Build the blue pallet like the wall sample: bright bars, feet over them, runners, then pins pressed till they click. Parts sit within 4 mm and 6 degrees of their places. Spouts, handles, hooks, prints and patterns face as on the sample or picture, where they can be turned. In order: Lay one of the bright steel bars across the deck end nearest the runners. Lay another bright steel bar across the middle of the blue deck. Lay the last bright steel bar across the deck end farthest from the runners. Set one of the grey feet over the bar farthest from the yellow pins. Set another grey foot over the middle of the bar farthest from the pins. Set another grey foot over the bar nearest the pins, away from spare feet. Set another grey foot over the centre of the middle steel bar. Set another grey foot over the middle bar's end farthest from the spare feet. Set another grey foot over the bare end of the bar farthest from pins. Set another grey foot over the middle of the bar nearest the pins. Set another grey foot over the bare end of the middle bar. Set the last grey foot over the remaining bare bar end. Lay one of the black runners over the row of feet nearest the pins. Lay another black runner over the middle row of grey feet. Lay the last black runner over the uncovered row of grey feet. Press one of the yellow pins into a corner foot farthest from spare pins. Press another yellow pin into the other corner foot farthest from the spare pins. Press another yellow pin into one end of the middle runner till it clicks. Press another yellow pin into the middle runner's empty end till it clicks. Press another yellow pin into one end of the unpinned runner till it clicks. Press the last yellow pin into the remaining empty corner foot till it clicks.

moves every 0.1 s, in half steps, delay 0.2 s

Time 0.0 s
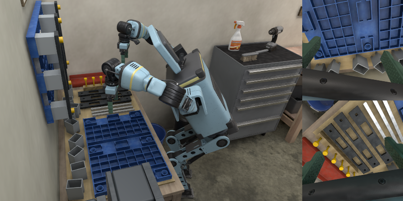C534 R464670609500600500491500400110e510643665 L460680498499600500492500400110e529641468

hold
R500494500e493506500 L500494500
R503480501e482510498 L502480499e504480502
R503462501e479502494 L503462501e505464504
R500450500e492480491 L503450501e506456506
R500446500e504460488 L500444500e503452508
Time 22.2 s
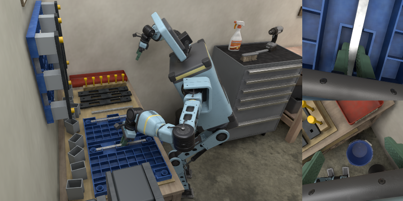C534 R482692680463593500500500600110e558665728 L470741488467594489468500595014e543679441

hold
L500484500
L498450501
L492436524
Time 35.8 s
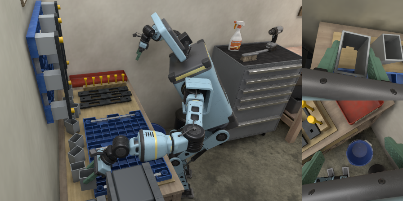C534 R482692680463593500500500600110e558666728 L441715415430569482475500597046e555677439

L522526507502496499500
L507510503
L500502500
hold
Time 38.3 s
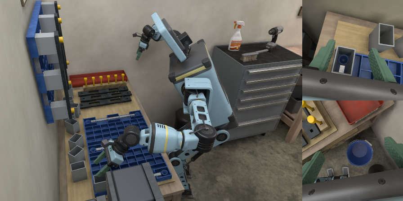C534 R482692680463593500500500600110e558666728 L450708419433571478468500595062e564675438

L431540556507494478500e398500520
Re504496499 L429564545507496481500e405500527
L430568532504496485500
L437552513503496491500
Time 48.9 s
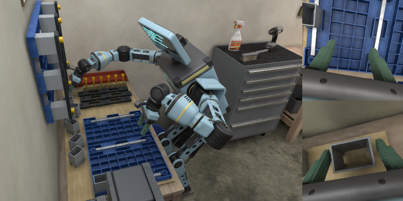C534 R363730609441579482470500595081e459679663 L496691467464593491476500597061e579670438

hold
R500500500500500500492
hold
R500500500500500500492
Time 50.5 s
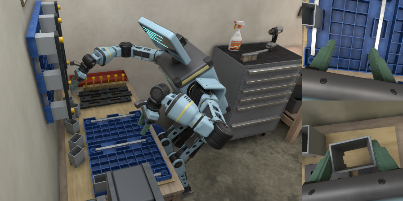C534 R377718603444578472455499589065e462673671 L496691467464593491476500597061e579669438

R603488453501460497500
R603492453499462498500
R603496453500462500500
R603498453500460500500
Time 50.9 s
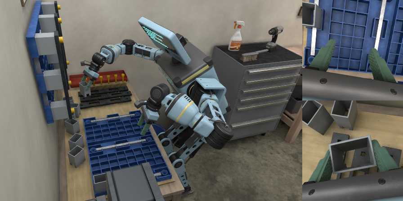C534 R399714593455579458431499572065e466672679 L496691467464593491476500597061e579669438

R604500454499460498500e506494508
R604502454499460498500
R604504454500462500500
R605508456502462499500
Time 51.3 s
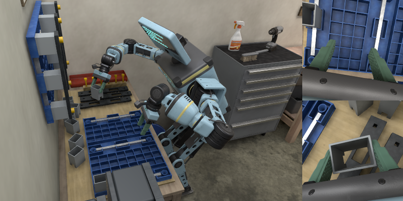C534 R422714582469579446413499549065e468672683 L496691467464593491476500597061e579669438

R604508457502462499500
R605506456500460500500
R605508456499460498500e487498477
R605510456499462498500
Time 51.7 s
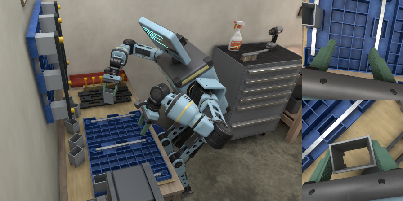C534 R442715574483579441403499526065e467673682 L496691467464593491476500597061e579669438

R604510457500462500500
R603514460500462500500
R600514462500464500500
R590516466502466499500e481504446
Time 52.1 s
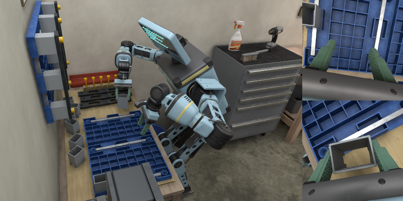C534 R468718563504579439400499493065e464673675 L496691467464593491476500597061e578670438

R575516472502472499500e483502453
R550512481500482500500e489504466
R522506493500492500500e496504486
Re499502496
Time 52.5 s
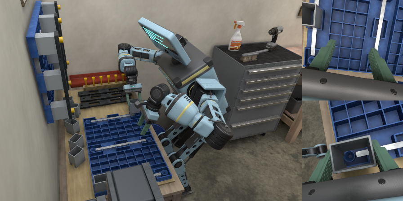C534 R486721557518579442405500470065e459674665 L496691467464593491476500597061e578670438

hold
R500500500
R499500498499500498500
R499502498498502497500
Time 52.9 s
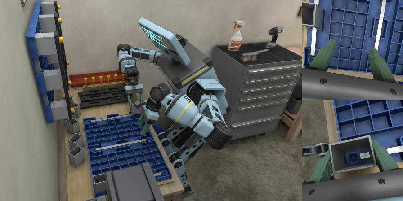C534 R487721556519579442405500468065e459675663 L496691467464593491476500597061e578670438

R499508498
R500518500500502500500
R500524500
R500524500
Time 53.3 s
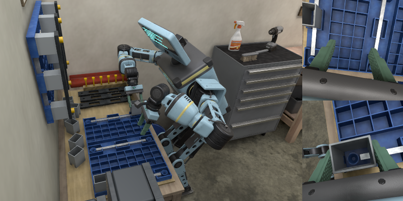C534 R487723556520578441405501469065e459676663 L496691467464593491476500597061e578670438

R498524501
R500524500
R500518500
hold
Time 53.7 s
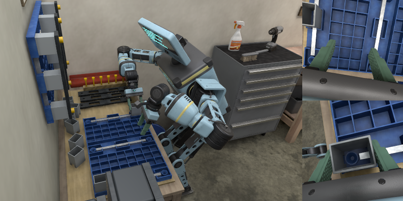C534 R487728556519579441405501470065e459679663 L496691467464593491476500597061e578670438

hold
R500504500500500500515
R500502500
hold
R500492500 L495500503500502500500
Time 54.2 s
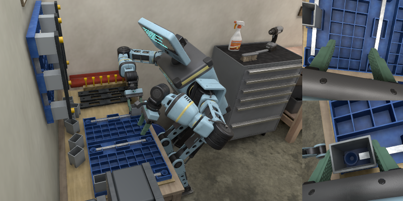C534 R487729556520579441405501470071e459680663 L496691467464593491476500597061e578670438

R498462501e501472504 L465506516499508503500
R496430505500504500500e503452508 L432516531498514508500
R491410511500508500500e507444517 L411522540498518511500
R487404521503510501500 L403522546498520511500
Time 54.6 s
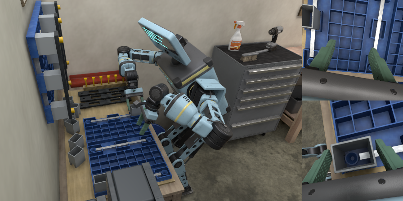C534 R487728556520579441405501470080e459678663 L495691467463593491477500597061e576670438

R481400529503516501500 L399524551499522513500
R473408539503520501500 L398524549499522513500
R466420549506526501500 L398522549499522513500e428506522
R461430557507532500500 L399522551502522513500
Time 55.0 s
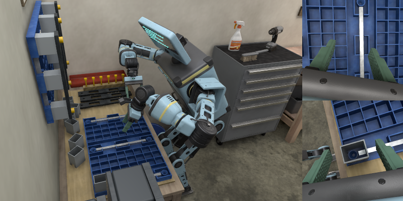C534 R484705560514579441402501478080e461666668 L472697478455589497493500600061e559671440

R461444560507534500500 L398522549502522513500
R459458561507536500500e533476550 L400524548502522513500
R458470564507536500500e535480549 L399524551502520513500
R458476564507536500500 L399524551502520513500
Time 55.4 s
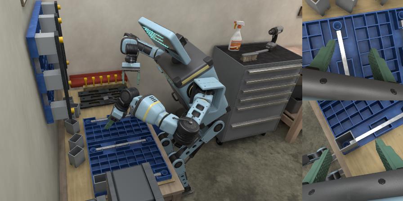C534 R476689572500582443400501501080e467658679 L450702488447585505509500600061e543673446

R460484563506534498500 L399522551502522513500
R460490563508534497500 L400526548503522512500
R461496564508534497500 L401524550504520514500
R461498564506536498500 L401524550504520514500
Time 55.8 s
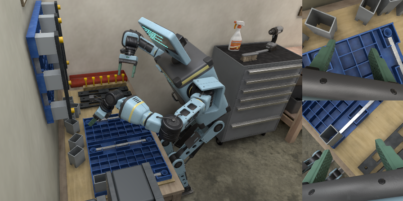C534 R467684586486585449404501528080e475656689 L428707499441580515525500597061e527678456

R460502566506536498500 L402526548505522511500
R460506566507536496500e527504530 L406524546505520511500
R461510564507536496500 L420524539505516511500
R461510564507534496500 L441522530504512509500
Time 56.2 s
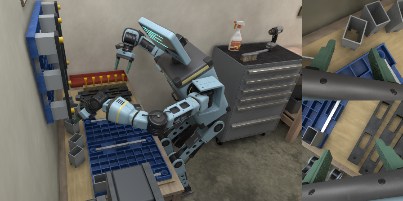C534 R458683600475587458415501553080e480658696 L406712510439574528541500591061e513683472

R462514566505534497500 L467514515
R464516565505536497500 L488504503501502502500
R466518564506536494500
R465522562506534494500
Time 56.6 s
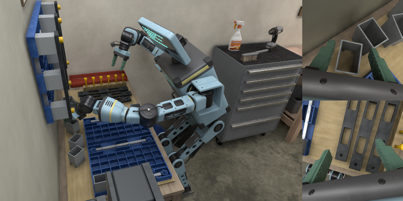C534 R450686615468590470432501573080e486660702 L393717517438570535549500587061e504685487

R465528559504532495500 L500500500
R471526551502528496500
R484516530501516497500
hold
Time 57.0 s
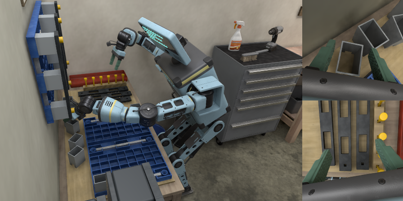C534 R443690627466592480450500587080e489664706 L393717516438570536549500587061e504685488

R500500500
hold
L500504500
L501526502
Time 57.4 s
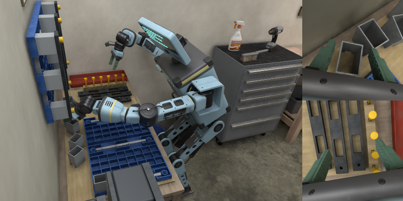C534 R440693632466593484459501591080e491666707 L393717516438569536549500587061e504685488

L501548502498500501500
L501550502
L500540500
L500522500
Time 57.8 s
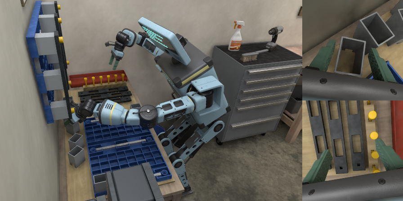C534 R440693632466593484459501591080e491666707 L393724517437569535549500587061e504688488

hold
hold
hold
L500500500500500500492
hold
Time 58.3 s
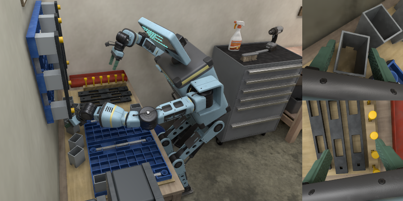C534 R440693632466593484459501591080e491666707 L393728517437569535549501587061e505691488

hold
L500500500500500500492
hold
L500500500500500500492
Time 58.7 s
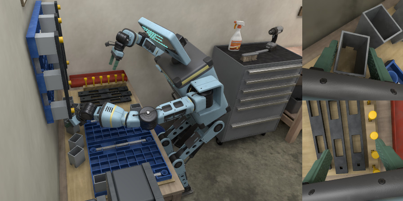C534 R440693632466593484459501591080e491666707 L393728517437569535549501587053e505691488

hold
hold
L506482498500498500500
L514446493500496500500
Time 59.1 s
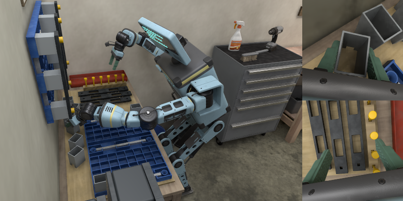C534 R440693632466593484459501591080e491666707 L393728517437569535549501587046e505691488

L529426486500490500500
L550434481500484500500
L565450476500480500500
L580462468502474499500
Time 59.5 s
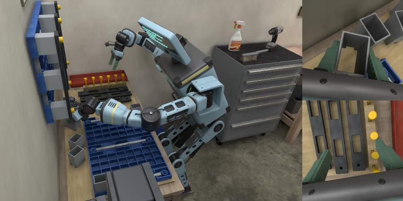C534 R440693632466593484459501591080e491666707 L398716515435569531544501590046e507687481

L591474463501470497500
L599486460500468500500e569484427
L605496459500466500500e573486432
Re500494500 L605504459502466499500e569498444
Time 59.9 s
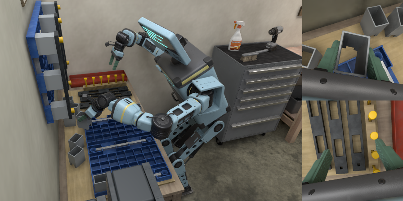C534 R440693632466593484459501591080e491666707 L416709508430569517525501597046e520682463

R500500500 L604510457501466497500e569504452
L604514457499468498500e565504461
L605522456499466498500e568506462
L600524459500466500500
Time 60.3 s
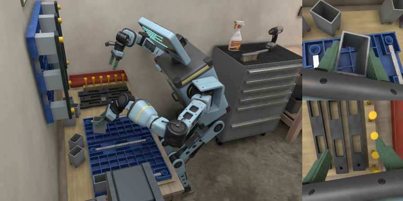C534 R440693632466593484459501591080e491665707 L439710499428569499500500600046e535681451

L597528462502468499500
L583526466502474499500
L564528474499480498500
L536520486499486498500
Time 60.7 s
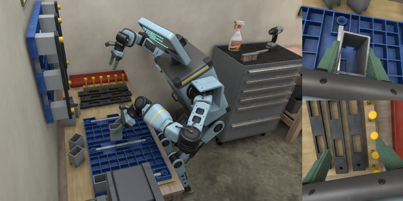C534 R440693632466593484459501591080e491665707 L461715490430569483476499597046e550683443

L511508495
hold
hold
L499502498
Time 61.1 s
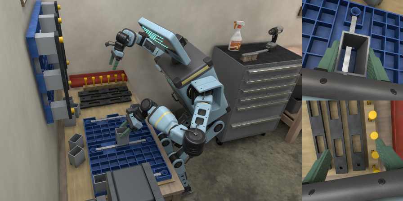C534 R440693632466593484459501591080e491665707 L468719488432569477468500595046e555685442

L497508499
L497516499
L500522500
L500524500
L500524500
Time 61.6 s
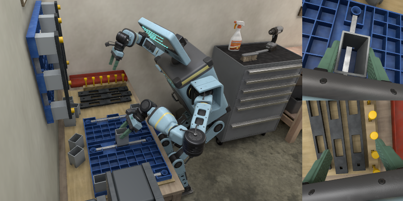C534 R440693632466593484459501591080e491665707 L467720487432570477468500595046e555686442

L500526500e502502499
L500522500e502500499
L500512500e502502499
Le502502499
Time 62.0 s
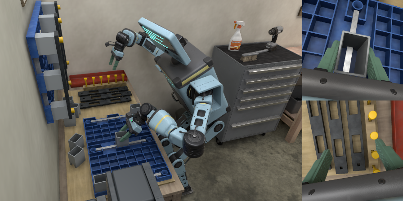C534 R440693632466593484459501591080e491665707 L467726487432569477468500595046e556688442

hold
hold
L500502500500500500535
L500500500
hold
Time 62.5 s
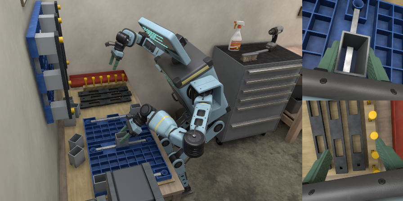C534 R440693632466593484459501591080e491665707 L467727487431569477468500595046e556688442

L498492501
L493464500500502500500
L483434499499506498500
L460422498501514497500
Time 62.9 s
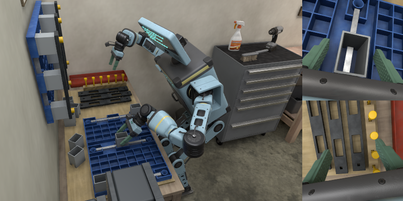C534 R440693632466593484459501591080e491665707 L467727487432569477468500595081e556688442

L437428496502522496500
L416448493501528494500
L403470492500534493500e455480518
L396488492500536493500e450486522
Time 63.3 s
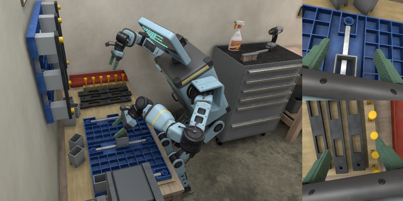C534 R440693632466593484459501591080e491665707 L459711487431571484478500598081e552681442

L396500492501536494500
L398514491500536493500
L400520490498534494500
L408528492499532496500
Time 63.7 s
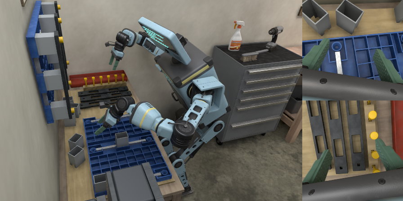C534 R440693632466593484459501591080e491665707 L440707485433574500501500600081e540679447

L416530493499530496500
L428532493498524497500
L441532494498520497500
L463526496498514497500
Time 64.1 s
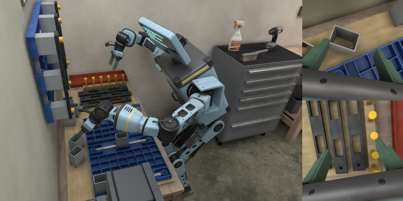C534 R440693632466593484459501591080e491665707 L416712483440578518529500596081e525681459

hold
L499504498
hold
hold
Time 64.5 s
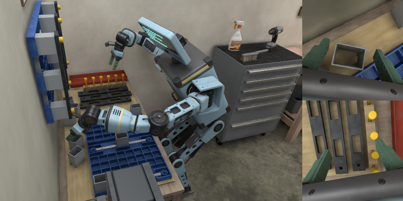C534 R440693632466593484459501591080e491665707 L408717482443579524539500592081e516682468

L500514500
L502530499
L502540499
L502542499
